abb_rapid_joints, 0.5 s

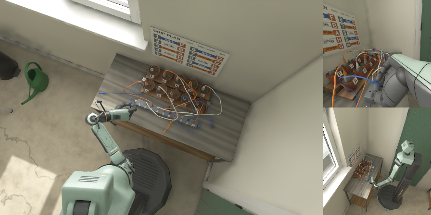R joints -56 2 108 -72 -111 129, 484 172 111, 74 -13 -66, 1 -98 21, 1, tips 22 42 130, 25 68 131, 8 55 76, -13 52 67. Torso joints 593. Base. Camera 212 -150 1519, 23 10 -97, 38 -93 0
MoveAbsJ [-55.5,2.3,107.6,-71.5,-110.9,128.7], vmax, fine, tool0;
g_MoveTo 0.7;
Set_thumb [22.5,41.6,129.6];
Set_index [24.6,68.2,130.7];
Set_middle [7.9,54.5,76.0];
Set_ring [-13.4,52.0,67.4];
Set_torso [592.5];
Set_base [0.0,0.0,0.0];

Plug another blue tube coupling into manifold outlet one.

MoveAbsJ [-56.1,1.0,113.7,-69.0,-109.8,105.2], vmax, fine, tool0;
g_MoveTo 0.0;
Set_thumb [22.4,46.6,126.6];
Set_index [25.4,64.2,127.7];
Set_middle [8.0,54.1,75.4];
Set_ring [-13.3,52.1,67.4];
